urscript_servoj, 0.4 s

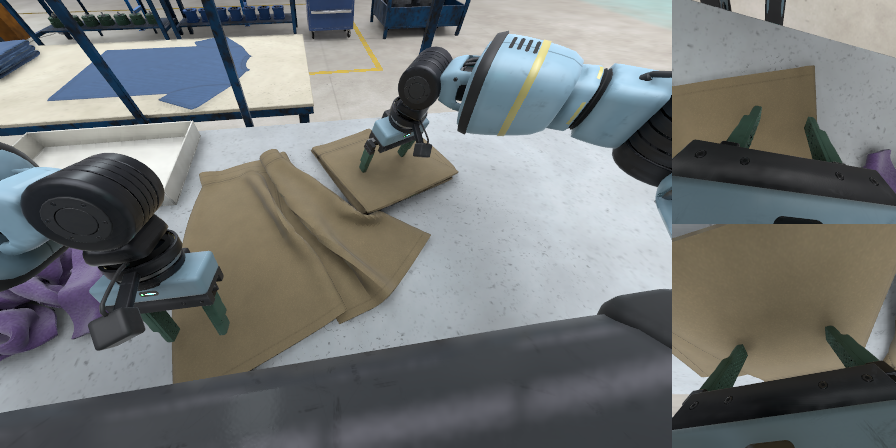R joints 127 35 -100 84 88 -70 28, 642 -192 44, 25 10 -96, -37 93 0, 110. L joints 125 49 -92 134 111 -90 85, 297 180 61, -35 1 -94, 1 100 0, 61. Torso joints 341. Base. Head -8 55. Camera 206 -9 410, 57 -8 -82, -14 -99 0
servoj([2.2183, 0.6181, -1.7445, 1.4650, 1.5354, -1.2167, 0.4853]) # right
rq_move(1) # right
servoj([2.1736, 0.8482, -1.6141, 2.3469, 1.9456, -1.5791, 1.4827]) # left
rq_move(114) # left
set_torso([0.341])
set_base([0.000, 0.000, 0.0000])
set_head([-0.1419, 0.9600])

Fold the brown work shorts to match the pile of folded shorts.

servoj([2.2054, 0.6446, -1.7467, 1.4652, 1.5342, -1.2122, 0.4772]) # right
rq_move(0) # right
servoj([2.1742, 0.8430, -1.6140, 2.3431, 1.9470, -1.5800, 1.4843]) # left
set_base([0.000, 0.000, 0.0007])
